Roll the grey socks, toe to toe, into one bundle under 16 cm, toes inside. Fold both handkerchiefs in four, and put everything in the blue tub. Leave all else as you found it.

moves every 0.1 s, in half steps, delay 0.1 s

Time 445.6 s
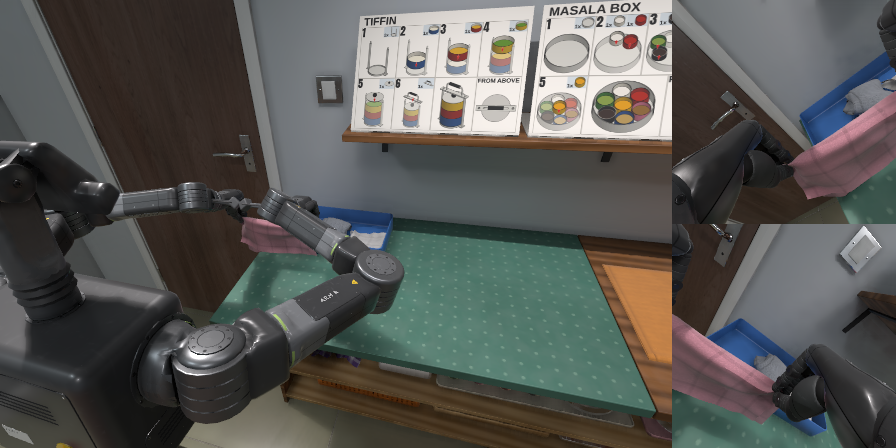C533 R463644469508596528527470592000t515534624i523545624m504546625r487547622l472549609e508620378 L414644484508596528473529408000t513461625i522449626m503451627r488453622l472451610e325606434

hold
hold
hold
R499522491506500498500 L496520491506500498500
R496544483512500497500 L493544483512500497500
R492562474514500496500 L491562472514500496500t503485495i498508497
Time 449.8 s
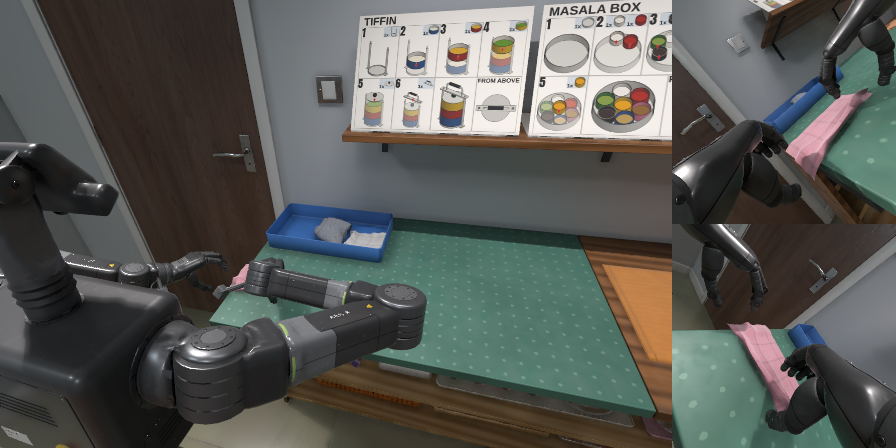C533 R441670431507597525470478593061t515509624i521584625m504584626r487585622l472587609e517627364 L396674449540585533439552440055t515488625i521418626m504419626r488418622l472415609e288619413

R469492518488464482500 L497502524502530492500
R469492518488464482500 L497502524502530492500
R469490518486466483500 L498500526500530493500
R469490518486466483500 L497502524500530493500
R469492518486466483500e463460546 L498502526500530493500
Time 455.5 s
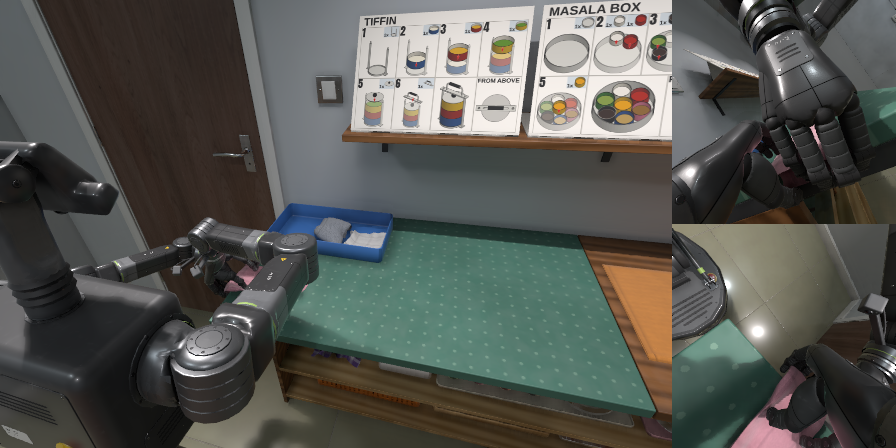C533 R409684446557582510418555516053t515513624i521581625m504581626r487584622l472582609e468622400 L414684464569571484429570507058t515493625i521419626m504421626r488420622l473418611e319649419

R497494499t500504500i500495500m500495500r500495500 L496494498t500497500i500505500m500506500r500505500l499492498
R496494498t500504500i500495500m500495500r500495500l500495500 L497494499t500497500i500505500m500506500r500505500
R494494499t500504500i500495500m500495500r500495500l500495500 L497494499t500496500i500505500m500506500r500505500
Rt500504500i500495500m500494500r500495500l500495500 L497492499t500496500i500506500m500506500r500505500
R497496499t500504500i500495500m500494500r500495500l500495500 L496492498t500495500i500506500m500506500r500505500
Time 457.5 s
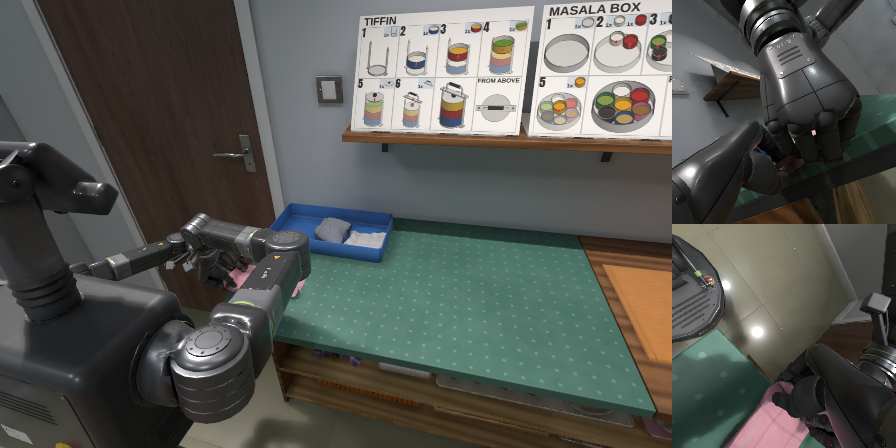C533 R405681447557582510418555516001t515534625i521552626m504549626r487548622l472550609e464621402 L410681466569571484429570506003t515467625i522450626m504448625r488452622l472410609e316647419

Rt500511497i499493498m501495498 Lt500492499i499502499r500501499
Rt500512496i499492497 Lt500491499
hold
Lt501486496i500507498m500502500
Rt501513496 Lt502478492i499511496m500504498
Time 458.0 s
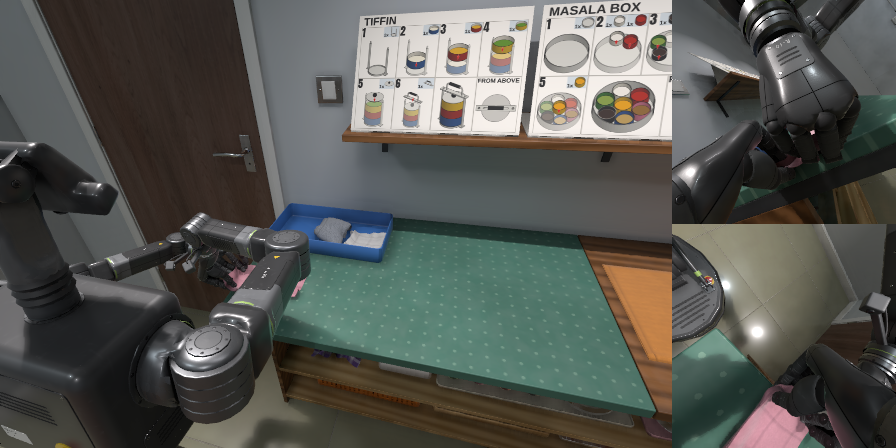C533 R405681447557582510418555516000t515535626i521549625m504548626r487547621l472549609e464620402 L410681466569571484429570506001t514465626i521450625m504448625r488453621l472410609e315647419

Rt501515496i499494498 Lt503474489i499513494m500506497l500501500
Rt501516495m500496497 Li498514494
Rt501517494i499493497m500495497 Lm500505498
Rt501518494i499492497 Lt501475490l500502500
Rt501518494i499490496 L501502497
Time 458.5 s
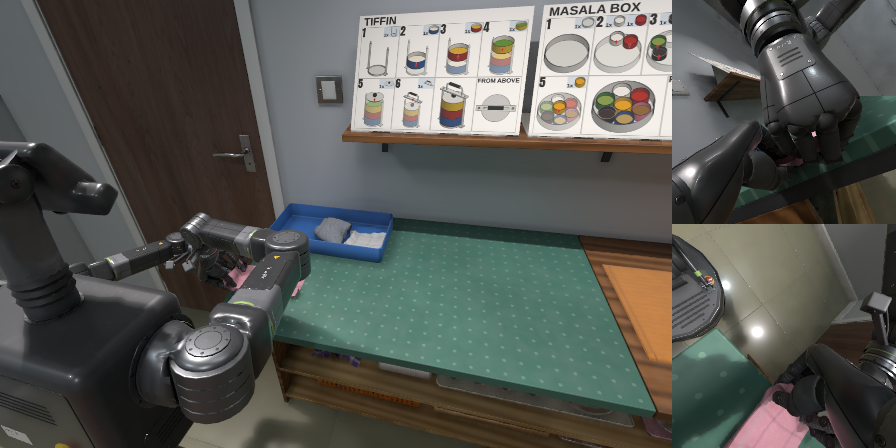C533 R405681447557582510418555516000t515536625i521550625m503548626r487547621l472549609e464620402 L410680466569571484429570506000t515462625i522448626m504449625r488453621l472411609e315647419

Rt501516495i499491497
Rt501514496i500493497m501495498 Ll500501500
R505488497502500506500t501515495i500492497 L503492498501500504500t503474489i498516493l500502500
R508468497502498518500t501517494 L505470497501500509500t503473489i498517493m501505498
R514442496504498528500t501518494i499492497m501495497 L510446493502498513500
R519424492507500536500t502519494 L514426493503496515500l500501500
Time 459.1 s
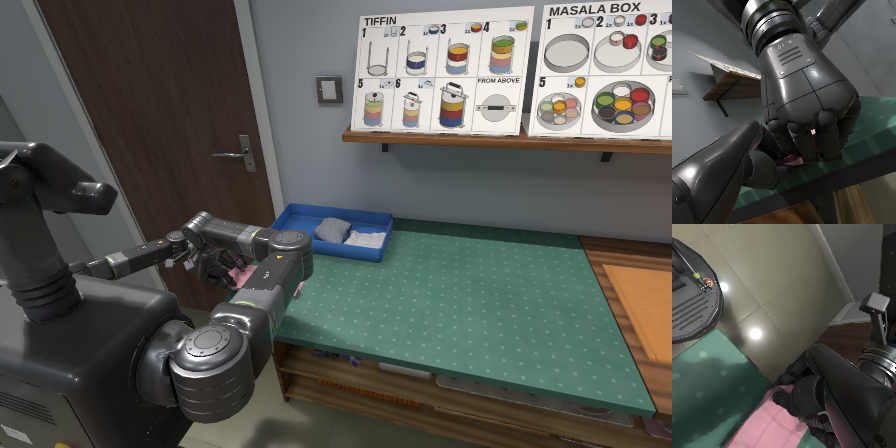C533 R405679447553584510416551516000t515535625i522548625m504548626r487547621l472549609e467620401 L411679465567572483428569506000t515461625i524449626m504449625r488453621l472415609e315646420

R521416488507500539500t501515496i498494498 L519416492502492518500l500502500
R526414488506500542500m500495498e579492471 L522412493502490518500m500507496
R525414491505500540500t502517494i498493497m500494497 L522410493501490516500
R525408491505502540500t503520493i499491496 L519406492502488513500l500501500
R521404491504502538500t503518494i499492497 L512402492501488512500
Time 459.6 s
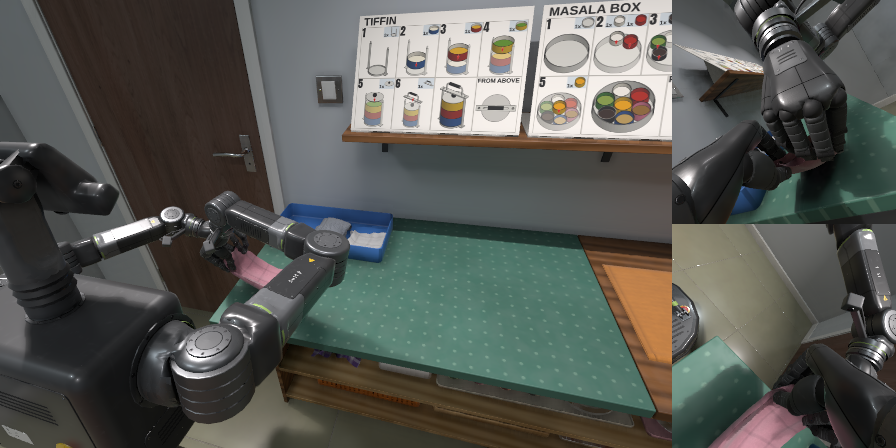C533 R409660446524596515404521517000t514535625i521548625m503548627r487547621l472549609e486618395 L414660464557581488418558502000t510461625i516448626m504448626r488453621l472417609e309632424

R517402489504502536500t502515495i499494498m501495497 L504400492501486509500l500501500
R511402491505502533500t503518494i499493497 L499400491501484504500l500502500
R506402491503504529500t503515495i500494497 L493400493499484503500
R504404492502504528500t503518494i500493497e519482490 L488402493498484501500
R503404493503504527500t502516495i499494498e518480491 L488402496500484500500l500502500
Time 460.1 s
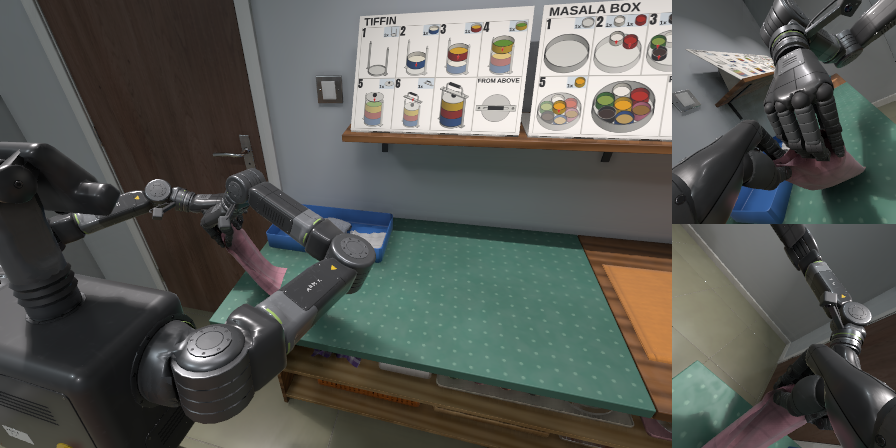C533 R412637444495598519402491519000t514535625i521547624m503548626r487547621l472549609e496617389 L415637463553585495415552492000t510461625i517448626m504448626r488453621l472419609e304615426

R502408492503502527500t503517495 L489406495500484500500
R502414492504502524500t503519494i498493497m501494497 L491412494500484500500
R504426492503502522500t503521493i499491497 L491424494500486500500l501502500
R503438493502502518500t504523492i499490496m502493497 L491438497503490501500
R501458494501502512500t504525490i499489495m502492496 L493456497501494502500
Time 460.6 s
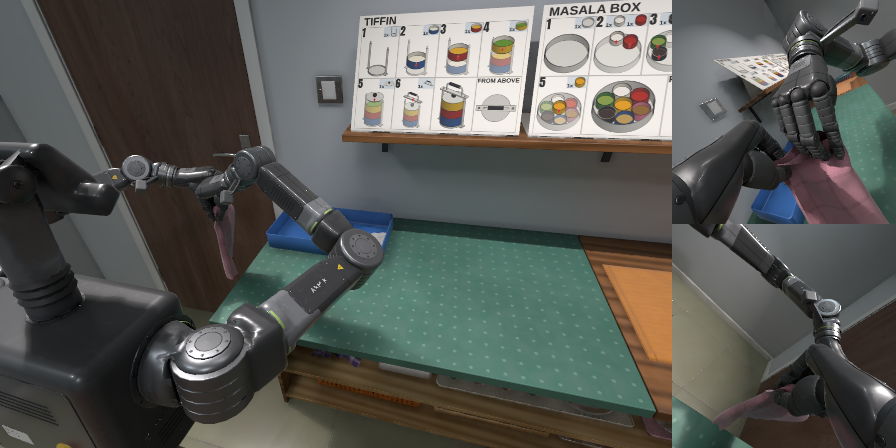C533 R411615443475594522407471521000t513536625i521547625m503548626r487547621l472549609e499614387 L412615462553585501417552481000t510461625i517448626m504448626r488453621l472422609e299602423

R499478496t504527489i498487494 Ll500501500
L500492500500498500500
R502498496 Ll500501500
Ll500501500
hold
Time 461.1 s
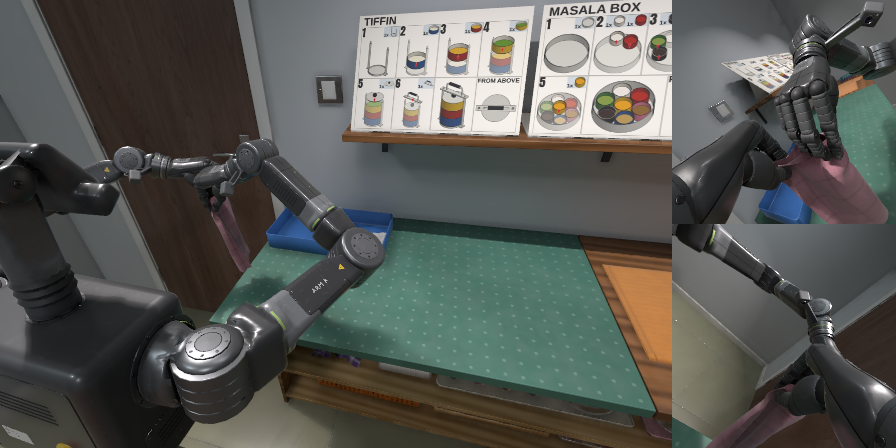C533 R411610443470593522409466522000t512537625i519548625m504549627r487548622l472549609e499613387 L411610462553585503417552478000t510461625i517448626m504448626r488453621l473423609e298598423

Ll500501500
R501500497m501491495 Ll500501500
hold
Ll500501500
Ll500501500
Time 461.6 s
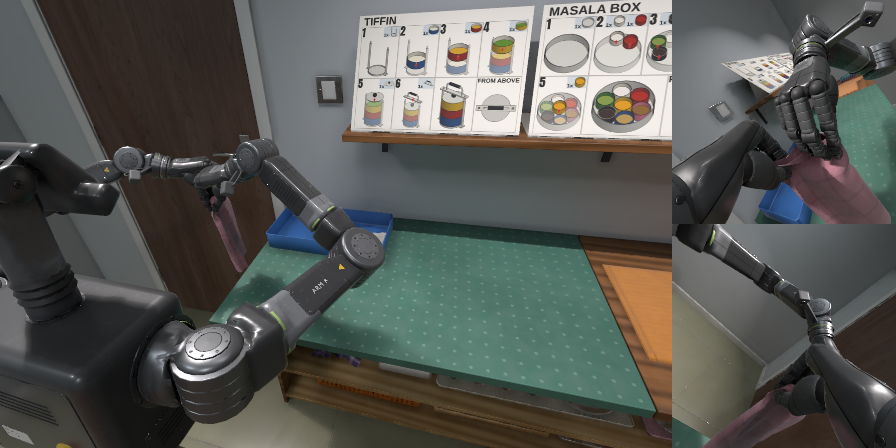C533 R411610443470593522409466522000t512537625i519548625m505549627r487548622l472549609e499613387 L411609462553585503417552478000t510461625i517448626m504448626r488453621l473425609e298598423

hold
Ll500501500
Ll500501500
hold
Ll500501500
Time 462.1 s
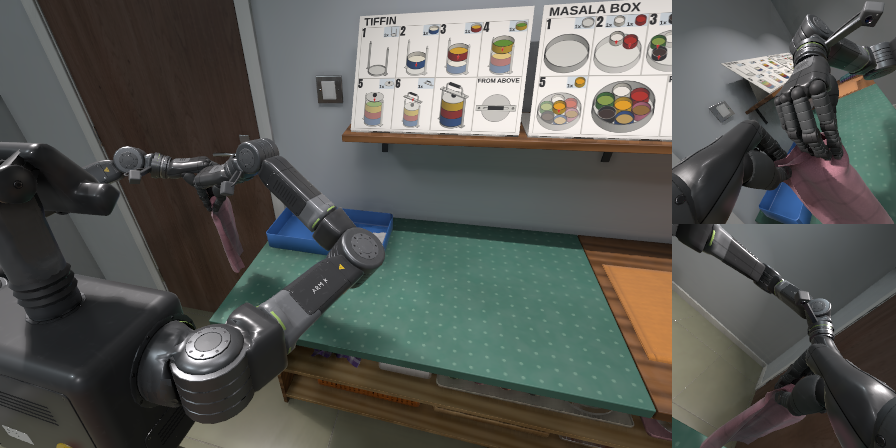C533 R411610443470593522409466522000t512537625i519548625m505549627r487548622l472549609e499613387 L411609462553585503418552478000t510461625i517448626m504448626r488453621l472426609e298598423

Ll500501500
hold
Ll500501500
Ll500501500
hold
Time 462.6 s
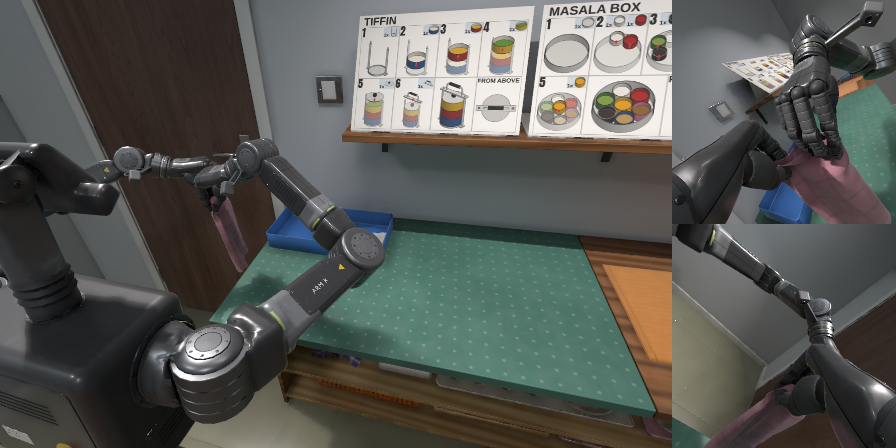C533 R411610443470593522409466522000t512537625i519548625m505549627r487548622l472549609e499613387 L411609462553585503418552478000t510461625i517448626m504448626r488453621l472427609e298598423

Ll500501500
Ll500501500
hold
Ll500501500
Ll500501500
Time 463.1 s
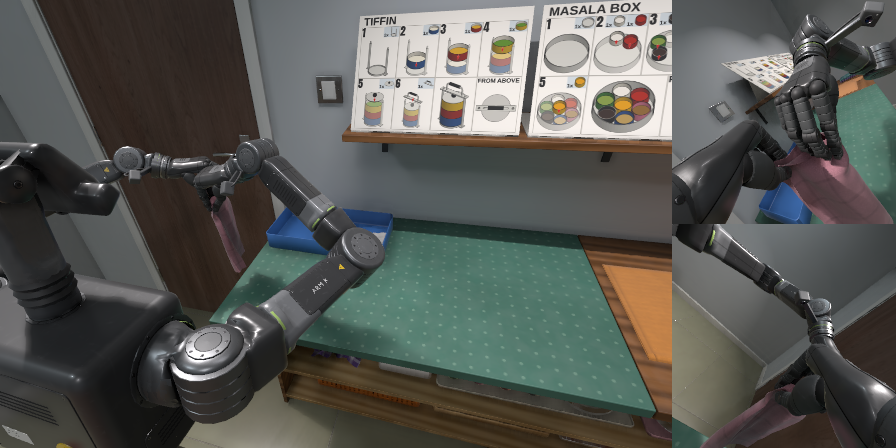C533 R411610443470593522409466522000t512537625i519548625m505549627r487548622l472549609e499613387 L411609462553585503418552478000t510461625i517448626m504448626r488453621l472428609e298598423

hold
Ll500501500
hold
Ll500501500
Ll501501500
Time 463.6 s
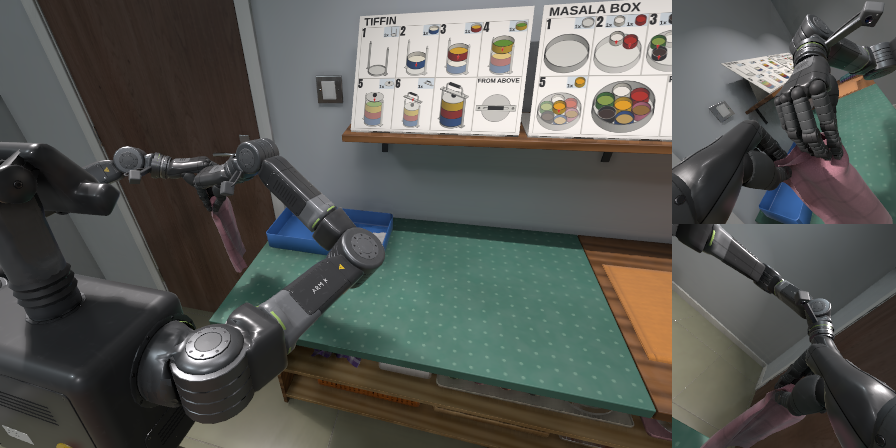C533 R411610443470593522409466522000t512537625i519548625m505549627r487548622l472549609e499613387 L411610462553585503418552478000t510461625i517448626m504448626r488453621l472430609e298598423

Ll501502500
hold
Ll500501500
Ll500501500
hold
R501488497503502501500 L502488499
R501476497504502499500 L500476500l500501500
R501470497 L500470500
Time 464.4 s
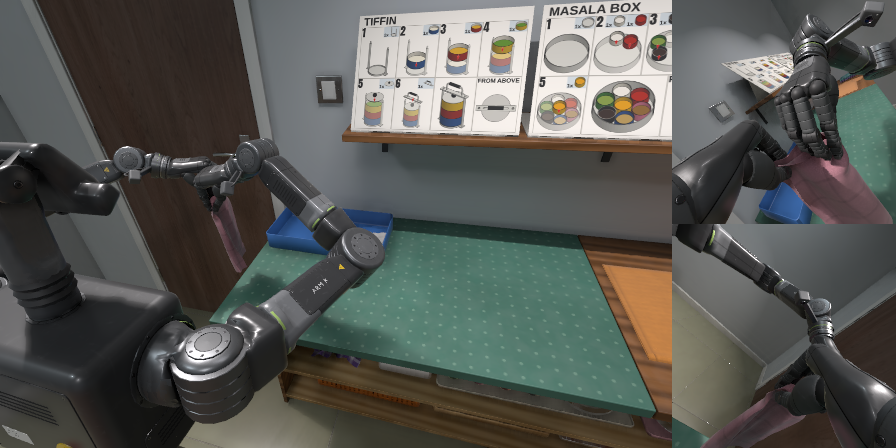C533 R411609443470593523409465522000t512537625i519548625m505549627r487548622l472549609e499613387 L411609462553585503417552478000t510461625i517448626m504448626r488453621l473432609e298598423

R499472496 L501474497
R499482496502502499500 L501484497l500501500
L502492499
L502498499502502499500l500501500
Ll500501500
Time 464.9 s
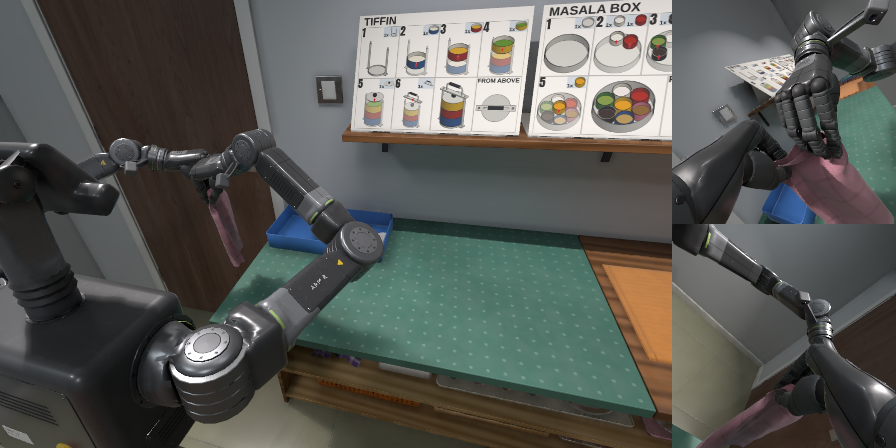C533 R411604443471592525409465522000t512537625i519548625m505549627r487548622l472549609e499609388 L411604462553585504417552478000t510461625i517448626m504448626r488453621l472433609e299596423

hold
Ll500501500
Ll500501500
hold
Ll500501500 B502501498
Ll500501500 B510504489
B523508475
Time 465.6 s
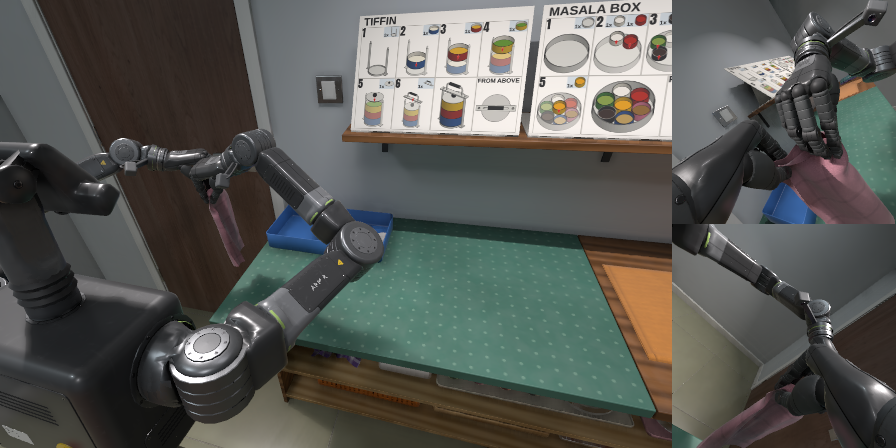C533 R411604443471592525409465522000t512537625i519548625m505549627r487548622l472549609e499609388 L411604462553585504418553479000t510461625i517448626m504448626r488453621l472435609e299596423

Ll501501500 B536512461
L503508512498500501500l501502500 B546515450
B552516445
B551516446
B544514452
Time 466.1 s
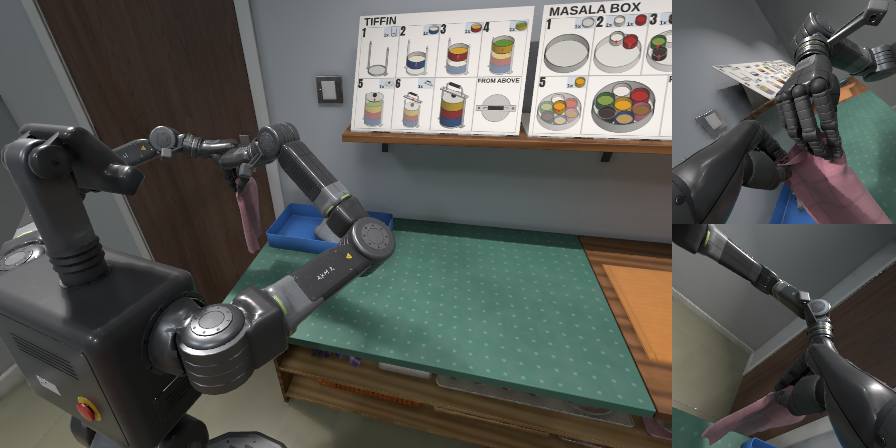C533 R427604460475592529413466535000t512537625i519548625m505549627r487548622l472549609e506610392 L430604479553585496415553491000t510461625i517448626m504448626r488453621l473437609e314596456

Ll500501500 B533511462
L498492487 B520507478
hold
Ll500501500
hold
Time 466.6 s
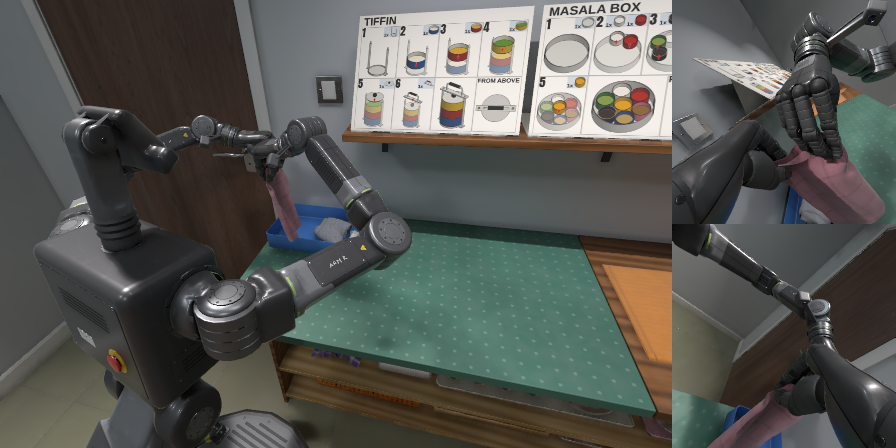C533 R442604471478592531418465545000t512537625i519548625m505549627r487548622l472549609e513609395 L447604489552585490415552501000t510461625i517448626m504448626r488453621l472438609e328596479

Ll500502500
hold
hold
Ll501502500
R500496493500500500500
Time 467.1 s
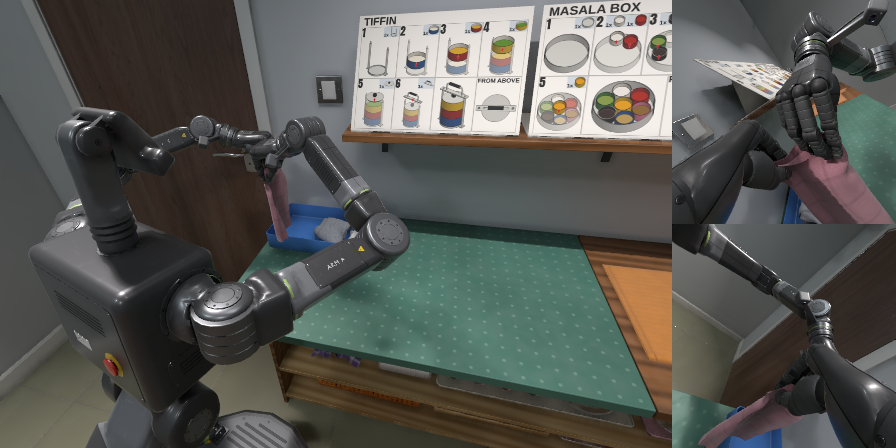C533 R442604471478592531417465544000t512537625i519548625m505549627r487548622l472549609e513610395 L447605489552585490415552500000t510461625i517448626m504448626r488453621l472440609e328596479

hold
Ll500502499
hold
L501498497
hold
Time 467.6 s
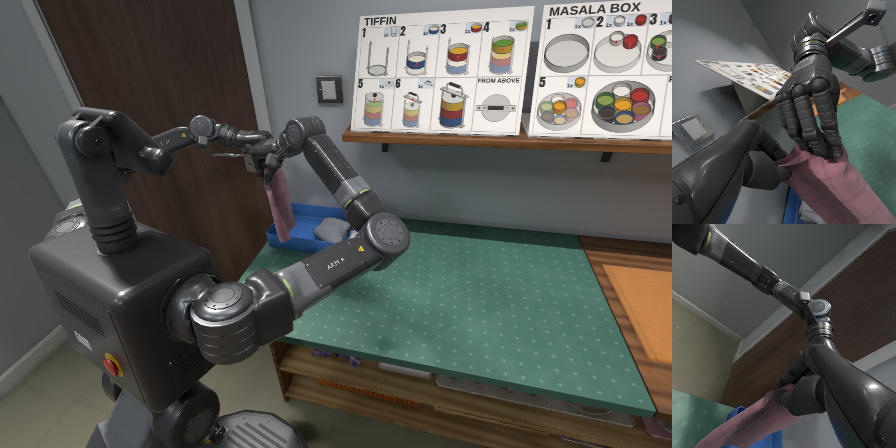C533 R442604470478592531417466544000t512537625i519548625m505549627r487548622l472549609e513609395 L447604489552585490415552500000t510461625i517448626m504448626r488453621l472443609e328596479

hold
Rt505520493i501490496m499492496
R502498506499500498500t504514496i501493498m499494497 L504498507
R508500526496500491500 L510500527500502500500
R512500547494502484500 L517502547
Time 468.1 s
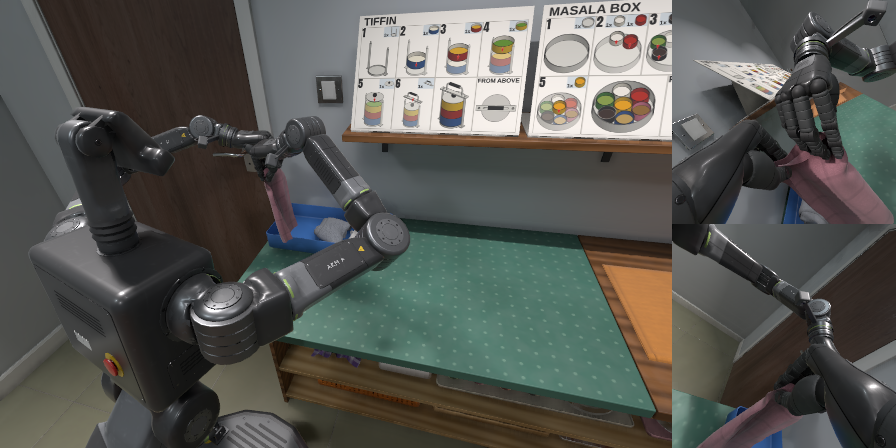C533 R442604471479593531417466544000t512537625i521548625m503549627r487548622l472549609e512609395 L447604489552585490415552500000t510461625i517448626m504448626r488453621l472443608e328596479

R515500559495502482500t505517494i499492497m501493496 L517504558500502500500
R516500561494502480500t505520493i499491496 L518502560500502500500
R515500559494502480500t505522492i499490496m501492496 L518500560500502500500
R517502558494502480500t506524491i499488495 L520502559
R517508558494502480500t506526489i499487494m502491495 L520508556501502502500
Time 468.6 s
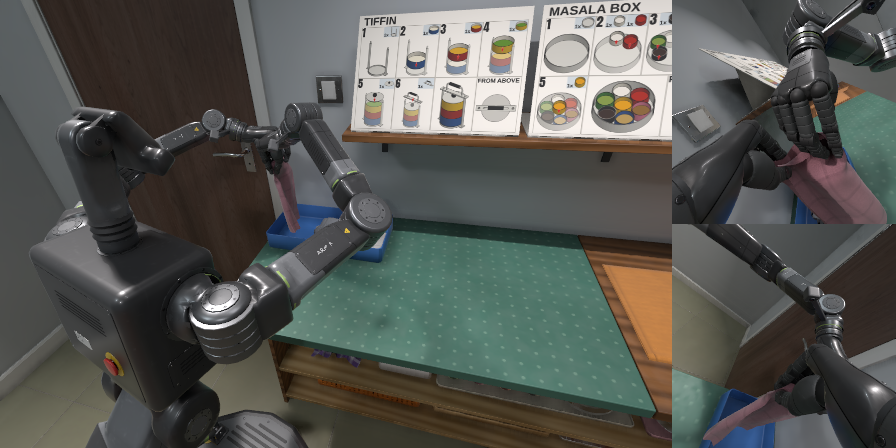C533 R446605484492596526414481547000t512537625i520548625m503549627r487548622l472549609e504601404 L451605503552585488415552502000t510461625i517448626m504448626r488453621l472443608e337599482

R519516554493502483500 L521518553501504502500
R518530546494502484500 L522530543502504503500
R519542533496502486500t506525490i496491496 L521542532502504503500
R518554519497502488500 L520552520501506504500
R514560510497500492500e498520504 L515556512502506506500
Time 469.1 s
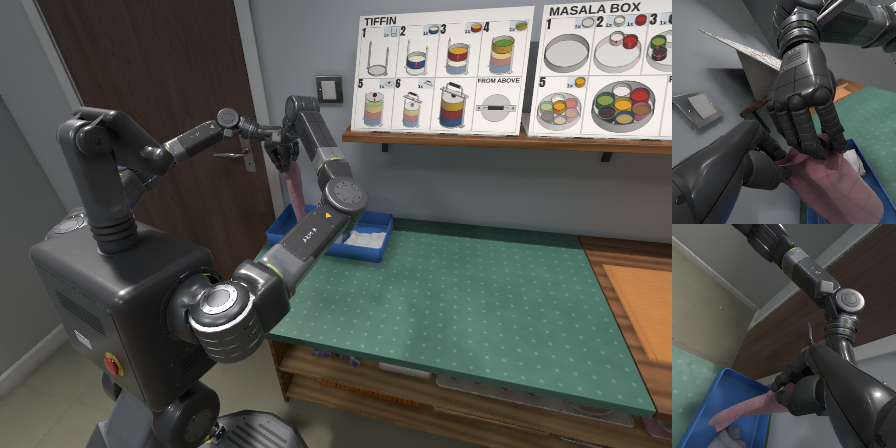C533 R450611497506598521413495548000t512538624i525545624m503550627r487548621l472549609e493597412 L456611515550586487414551505000t510461625i517448626m504448626r488453621l472443608e349602483

R503562505498496497500 L504560507502504506500
R492558506496492498500 L492558506502502506500
R477556508496486501500 L477554508500502507500
R468550509494484502500t505520493i496494497m501492496 L466548510501502509500
R462550508495484503500t505516495i496496498m501493497 L462548508502502511500
